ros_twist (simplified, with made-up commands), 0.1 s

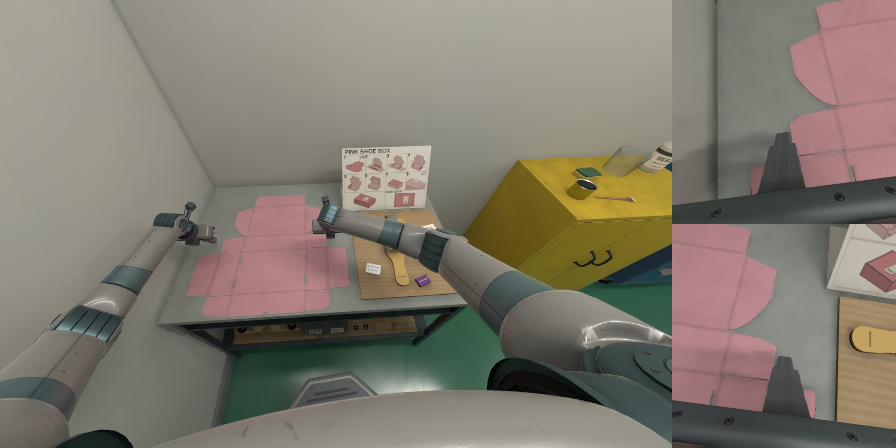R 715 -67 62, 42 -3 -91, -7 -100 0, 0. L 752 425 63, 42 -4 -91, -8 -100 0, 0. Base. Head -8 50. Camera 133 -9 834, 63 -9 -77, -14 -99 0

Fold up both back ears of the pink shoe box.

right_twist: {linear: {x: -0.003, y: 0.007, z: -0.094}, angular: {x: 0.00, y: 0.00, z: 0.00}}
right_gripper: {position: 0.000}
left_twist: {linear: {x: -0.001, y: -0.001, z: -0.109}, angular: {x: 0.00, y: 0.00, z: 0.00}}
left_gripper: {position: 0.000}
cmd_vel: {linear: {x: 0.000, y: 0.000}, angular: {z: 0.00}}
head: {pan: 0.00, tilt: 0.00}
